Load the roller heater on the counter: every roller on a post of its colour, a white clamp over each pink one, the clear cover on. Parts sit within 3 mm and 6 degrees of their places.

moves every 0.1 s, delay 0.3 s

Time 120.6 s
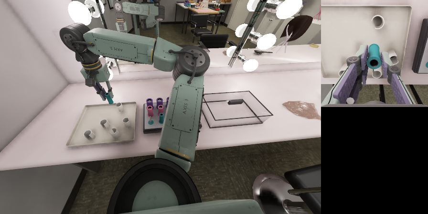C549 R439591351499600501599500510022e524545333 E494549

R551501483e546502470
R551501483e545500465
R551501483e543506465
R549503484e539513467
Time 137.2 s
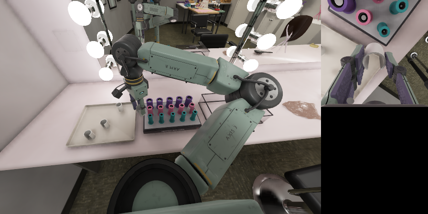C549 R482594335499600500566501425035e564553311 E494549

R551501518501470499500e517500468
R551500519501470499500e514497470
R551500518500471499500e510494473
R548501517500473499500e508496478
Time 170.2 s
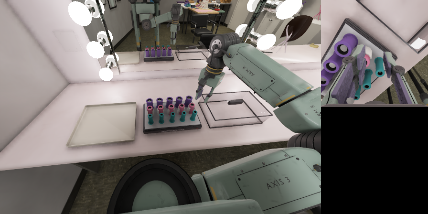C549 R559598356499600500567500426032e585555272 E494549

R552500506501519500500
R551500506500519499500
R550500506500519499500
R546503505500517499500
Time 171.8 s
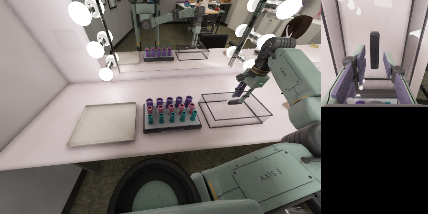C549 R608603361500600500511500401032e585558275 E494549

R501510499500500500478
R500505500
hold
R500501500
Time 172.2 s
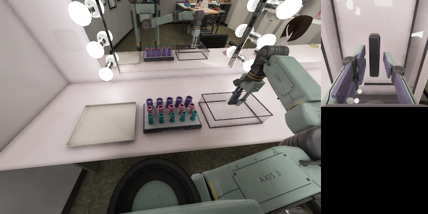C549 R608609361500600500511500401032e586561274 E494549

hold
hold
hold
hold
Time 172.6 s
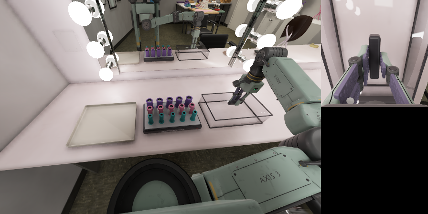C549 R608610361500600500511500401018e587562274 E494549

R500500500
R500496500
R500490500
R500478500
R500468500
R500459500
R498455500
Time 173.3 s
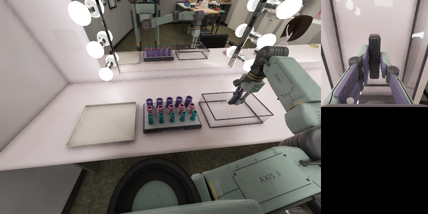C549 R608608361500600500511500401018e586561274 E494549

R492453500
R484456499
R471471497
R458483495
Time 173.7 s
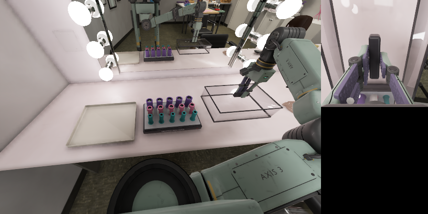C549 R608592361500600500511500401018e584553277 E494549

R452493494
R450497495e499492489
R449500495e498492492
R449500495e499496496
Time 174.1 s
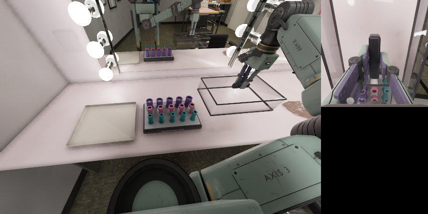C549 R595579360501600500511500401018e582546275 E494549

R449499495e501502499
R449499495
R450500495
R448500495e498501510
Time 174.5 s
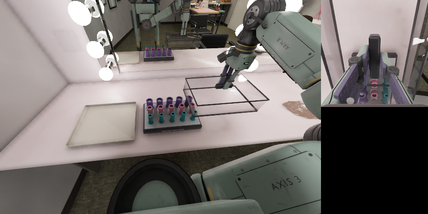C549 R574578358501600500511500401018e581543271 E494549

R448499495
R450499495
R449499495e494498517
R449500495e495505523
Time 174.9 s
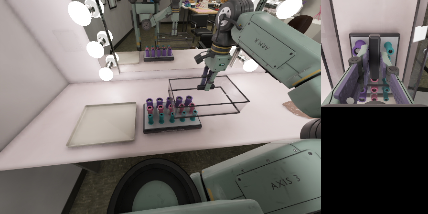C549 R551578355501600500510500401018e581543273 E494549

R457501496e494503521
R463502496
R472503497
R482505499
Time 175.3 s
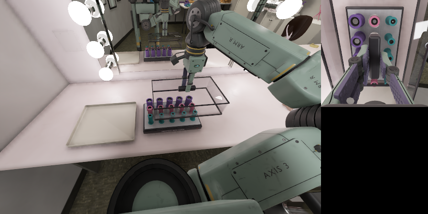C549 R529578353501600500510500401018e578542281 E494549

R492505499
R498504500
R500502500
hold
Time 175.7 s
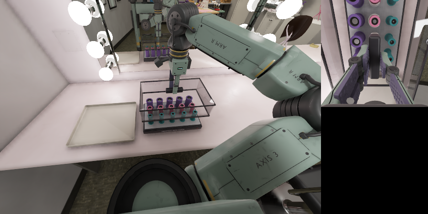C549 R517580351500600500511500401018e575541286 E494549

hold
R500503500
R500509500
R500519500
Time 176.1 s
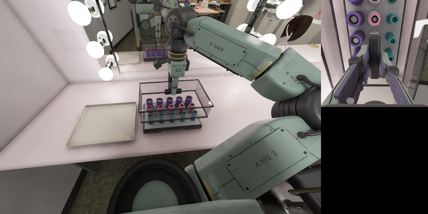C549 R516582351500600500511500401018e576542287 E494549

R499526499
R499528500
R500527500
R500521500
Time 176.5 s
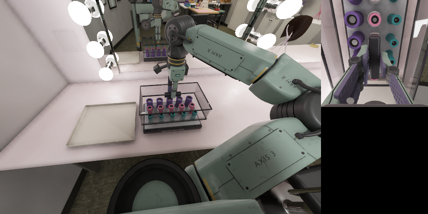C549 R516588351500600500511500401018e577544287 E494549

R500514499
R500509499
R500507500
hold
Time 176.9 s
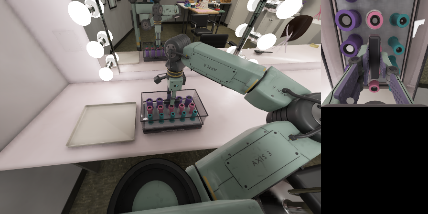C549 R516599351500600500511500401018e578549287 E494549

R500500500
hold
hold
R500500500500500500516
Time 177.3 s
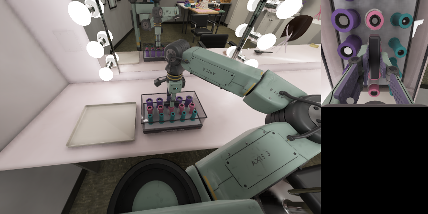C549 R516602351500600500511500401018e579551287 E494549

hold
hold
hold
hold
hold
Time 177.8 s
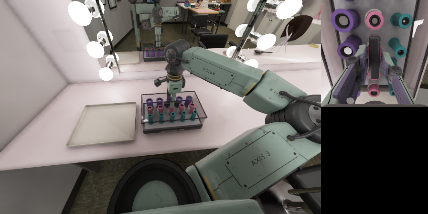C549 R516602351500600500511500401028e579551287 E494549

R500497500
R500493500
R500485500500500500540
R500475500500500500540
R501466495500500500540
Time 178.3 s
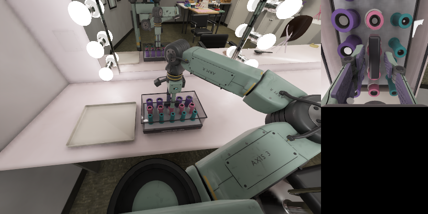C549 R516602351500600500511500401034e579551287 E494549

R502462486500500500540
R502465479500500500535
R502472475
R502481478
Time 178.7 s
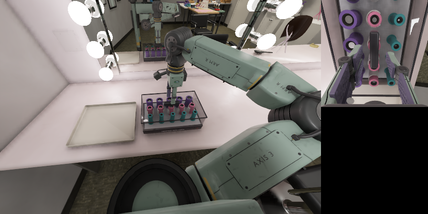C549 R516591350500600500511500401045e578547286 E494549

R502489485
R501494492
hold
hold
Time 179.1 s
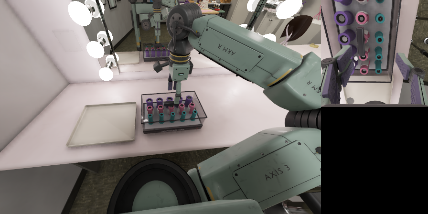C549 R517579341500600501511501401079e579542279 E494549

hold
hold
hold
hold
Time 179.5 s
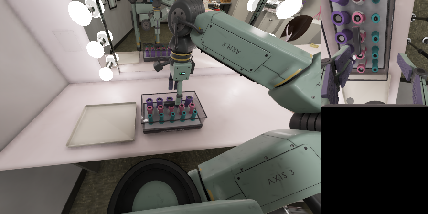C549 R517577339500600500511500401080e579541278 E494549

hold
hold
hold
hold
